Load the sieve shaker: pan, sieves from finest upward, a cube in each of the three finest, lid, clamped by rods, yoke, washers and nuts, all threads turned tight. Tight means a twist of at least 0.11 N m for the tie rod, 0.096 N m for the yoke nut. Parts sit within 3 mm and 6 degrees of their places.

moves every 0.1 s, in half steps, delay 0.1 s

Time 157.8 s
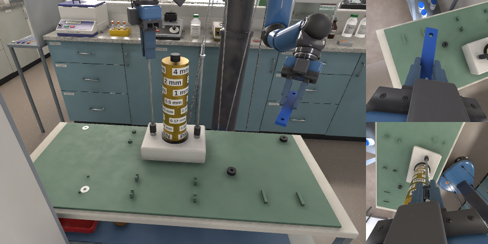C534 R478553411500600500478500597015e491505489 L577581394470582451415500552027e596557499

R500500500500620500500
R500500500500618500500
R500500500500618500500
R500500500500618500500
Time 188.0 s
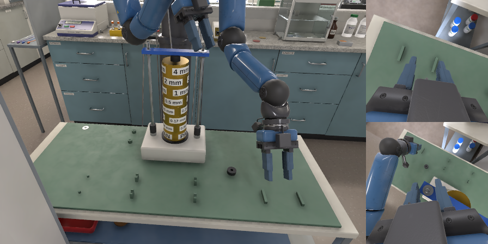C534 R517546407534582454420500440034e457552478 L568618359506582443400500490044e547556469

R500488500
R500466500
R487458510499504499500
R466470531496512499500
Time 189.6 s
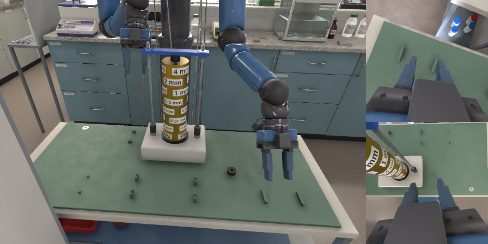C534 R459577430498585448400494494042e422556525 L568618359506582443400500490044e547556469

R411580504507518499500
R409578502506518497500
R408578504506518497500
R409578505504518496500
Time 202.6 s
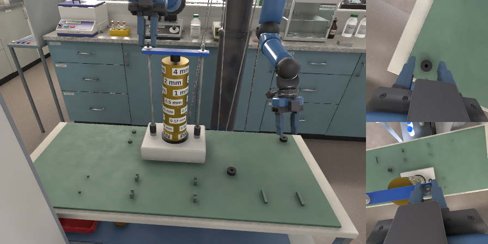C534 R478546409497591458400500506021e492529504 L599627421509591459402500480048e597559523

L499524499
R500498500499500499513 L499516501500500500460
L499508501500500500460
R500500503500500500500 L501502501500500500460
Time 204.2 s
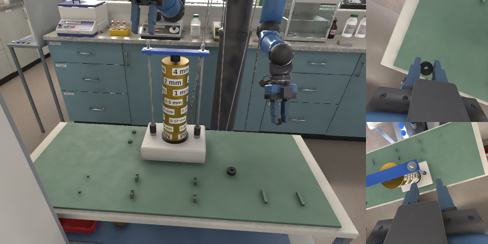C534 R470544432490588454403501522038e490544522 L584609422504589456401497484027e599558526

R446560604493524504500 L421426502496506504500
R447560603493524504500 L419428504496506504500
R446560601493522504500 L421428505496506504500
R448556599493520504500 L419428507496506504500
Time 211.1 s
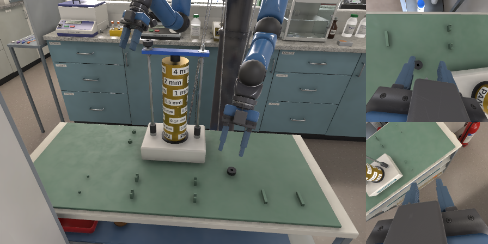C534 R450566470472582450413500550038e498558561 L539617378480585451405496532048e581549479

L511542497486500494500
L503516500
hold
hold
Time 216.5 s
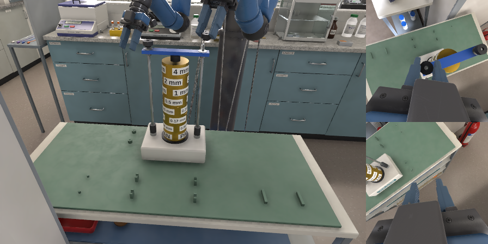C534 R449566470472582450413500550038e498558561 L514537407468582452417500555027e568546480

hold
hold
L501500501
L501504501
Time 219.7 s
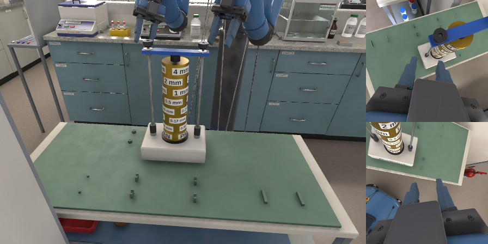C534 R473553445485588455420462454038e495549531 L531550423469582452416500554041e586557502

R577454421515404533500 L569568570500500500540
R577456421514402531500 L559558560500498500540
R577458421513402530500 L546544544500498500540
R574462424513400530500 L530528527500500500531
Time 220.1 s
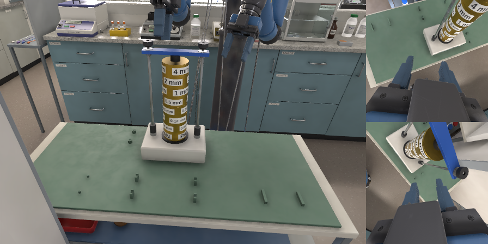C534 R490543428495591459483459411038e499537512 L545563437469582452416500554070e601558524

R573466428513400530500 L511512511
R570474437515400527500
R561486448520400526500
R553498465525402523500
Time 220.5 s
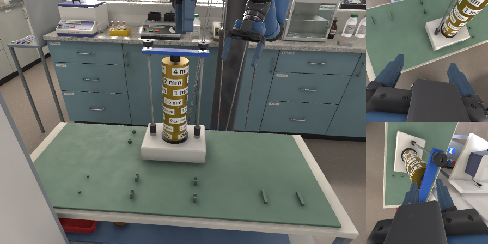C534 R506537413503595470558474422038e504521497 L548566440469582452416500554094e603558527

R545512481531404520500
R533518493531416517500
R520518503525438511500
R508514506517464506500
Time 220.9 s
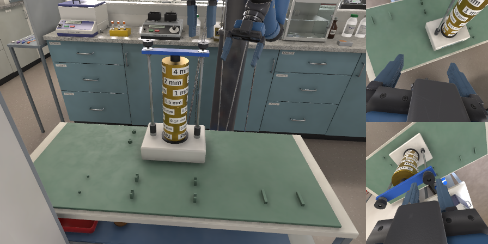C534 R515539409501600495596497473038e509504488 L548566440469582452416500554094e603558527

R501506504507484501500
hold
hold
hold
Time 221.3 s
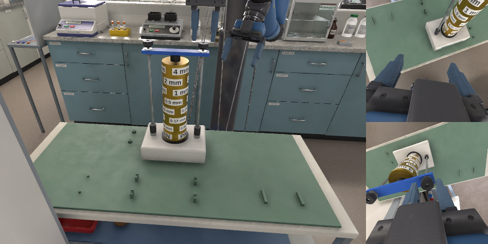C534 R515541410500600500599500484038e509502487 L548566440469582452416500554094e603558527

R501514499499502501500
R503528497
R501530499500502500500
R499522499500502500462
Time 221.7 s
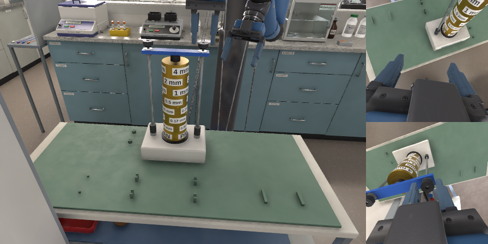C534 R516544409500600499599500483038e510503487 L548566440469582452416500554094e603558527

R499512501
hold
hold
R500498500500508500500
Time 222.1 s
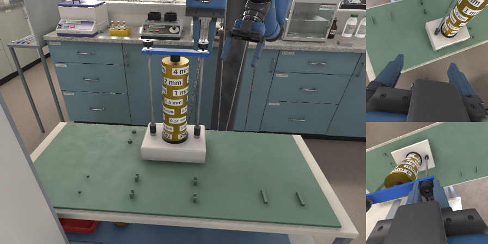C534 R515547409500600500598500482027e510504488 L548566440469582452416500554094e603558527

R500500500500550500500
R500500500500594500500
R500500500499614499500
R500500500499618499500
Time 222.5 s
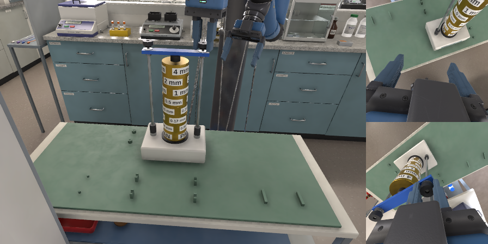C534 R515547409500600500579500439027e510504488 L548566440469582452416500554094e603558527

R500500500500618500500
R500500500500618500500
R500500500499618499500
R500500500499620499500
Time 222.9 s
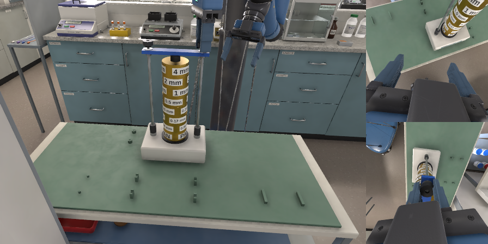C534 R515547409499600500502500400027e510503488 L548566440469582452416500554094e603558527

R500500500499620499500
R500500500499618499500
R500500500499618499500
R500500500500618500500
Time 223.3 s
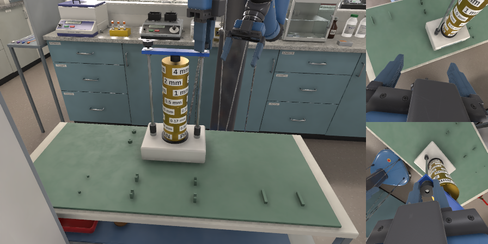C534 R515547409500600500423500436027e509504488 L548566440469582452416500554094e603558527

R500500500500618500500
R500500500499620501500
R500500500500620500500
R500500500500618500500
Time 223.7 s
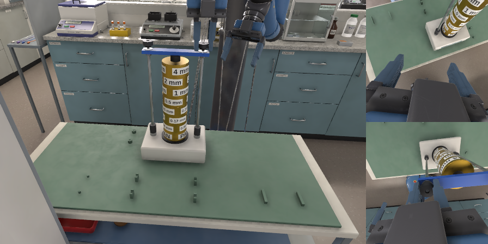C534 R515547409500600500402500521027e510503487 L548566440469582452416500554094e603558527

R500500500500618500500
R500500500499620499500
R500500500499620499500
R500500500500618500500
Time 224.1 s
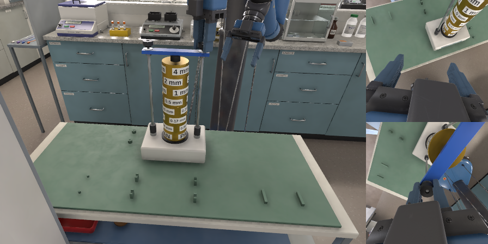C534 R515547409500600500456500590026e509504487 L548566440469582452416500554094e603558527

R500500500500618500500
R501500501499618499500
R500500500499618499500
R501500499500618500500
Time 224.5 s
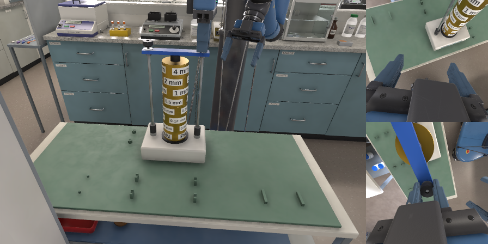C534 R515547409500600500542500591026e509504488 L548566440469582452416500554094e603558527

R500500500500620500500
R500500500497612500511
R500500500497568500500
R500500500500524500500
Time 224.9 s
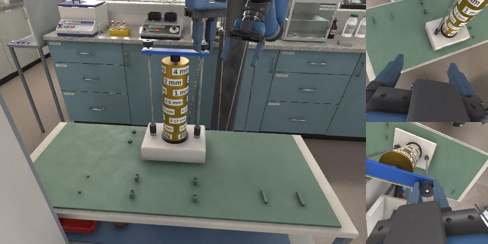C534 R515547409500600500595500530026e509504488 L548566440469582452416500554094e603558527

hold
R500498500499492501500
R500498500499450501500
R500498500500404500500
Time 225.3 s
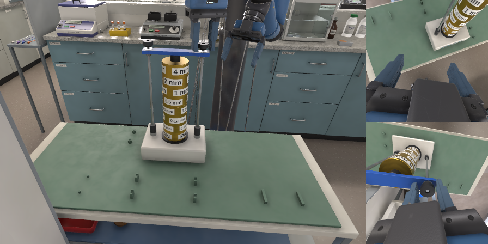C534 R515547409500600500595501533037e510504488 L548566440469582452416500554094e603558527

R500498500500384500500
R500500500500382500500
R500500500500382500500
R500500500500382500500
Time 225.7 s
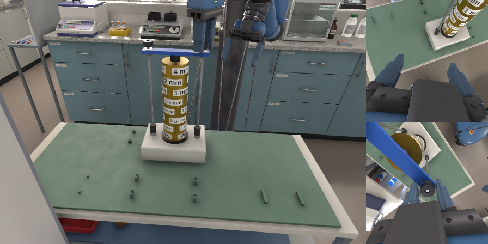C534 R515547409500600500537500593037e509504488 L548566440469582452416500554094e603558527

R500498500501382501500
R501498501501382501500
R501498501500382500500
R501500501500380500500
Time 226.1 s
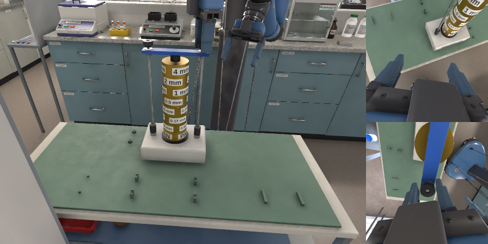C534 R516547409500600500451500587037e510504488 L548566440469582452416500554094e603558527

R499500501500380500500
R500500500500382500500
R500500500500382500500
R500498500500382500500
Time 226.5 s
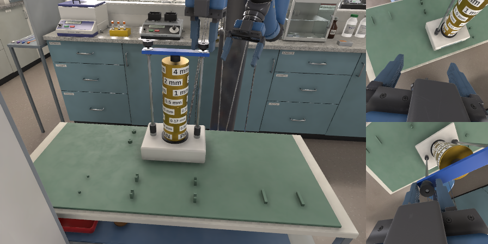C534 R516547409500600500401500515037e509504488 L548566440469582452416500554094e603558527

R500498500500382503500
R500500500500382503500
R501500501500382500500
R499498501500382500500
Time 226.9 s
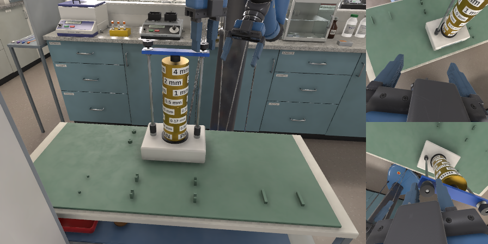C534 R516547409500600500427499432037e510504488 L548566440469582452416500554094e603558527

R499498501500382500500
R500500500501382501500
R500500500501380501500
R500498500500380500500
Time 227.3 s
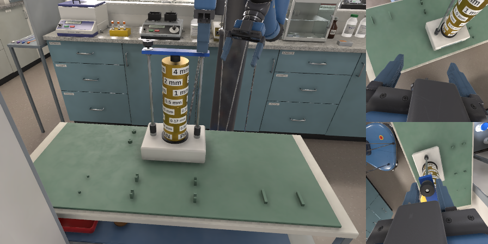C534 R515547409500600500507500400037e510503487 L548566440469582452416500554094e603558527

R501500501500382500500
R501500501500382500500
R500498500500382500500
R500498500500390500463
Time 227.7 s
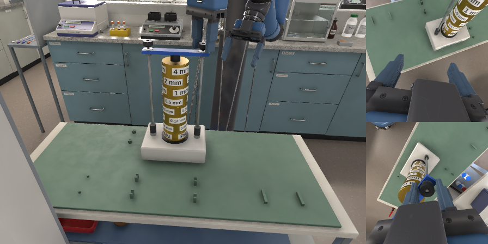C534 R516547409500600500583500444037e510503487 L548566440469582452416500554094e603558527

R500500500500430500500
hold
hold
hold
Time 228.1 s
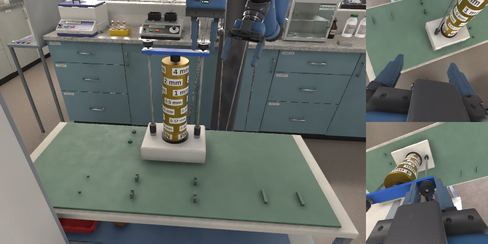C534 R516547409500600500598500482029e510503487 L548566440469582452416500554094e603558527

hold
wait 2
R500500500500548500500
R500500500500598500500
R501500501500618500500
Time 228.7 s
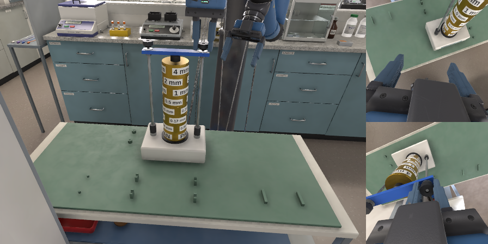C534 R515547409500600500591500458028e510503487 L548566440469582452416500554094e603558527

R501500501500618500500
R500500500500618500500
R500500500500618500500
R500500500500620500500
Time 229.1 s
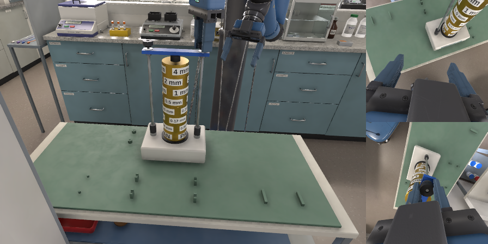C534 R515547409500600500524500403028e510503487 L548566440469582452416500554094e603558527

R500500500499620499500
R500500500499618499500
R500500500500618500500
R501500499500618500500
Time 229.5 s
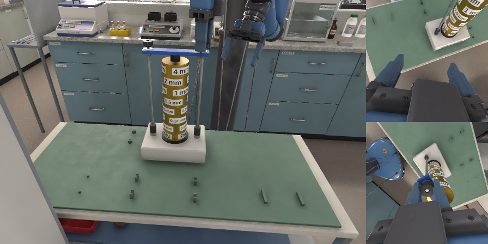C534 R515547409500600500439500421028e509503487 L548566440469582452416500554094e603558527

R500500500499618501500
R500500500497618500500
R500500500499620499500
R500500500500620500500
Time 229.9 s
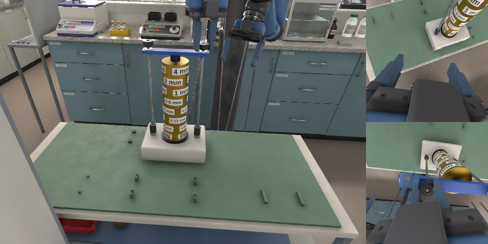C534 R515547409500600500400500498028e509504488 L548566440469582452416500554094e603558527

R500500500500618500500
R500500500500618500500
R500500500500618500500
R500500500500620500500
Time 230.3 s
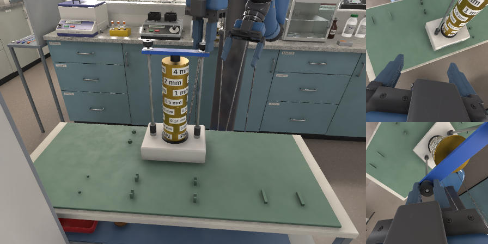C534 R516547409500600500437500577028e510503487 L548566440469582452416500554094e603558527

R500500500499620499500
R500500500499618499500
R500500500500618500500
R500500500500618500500
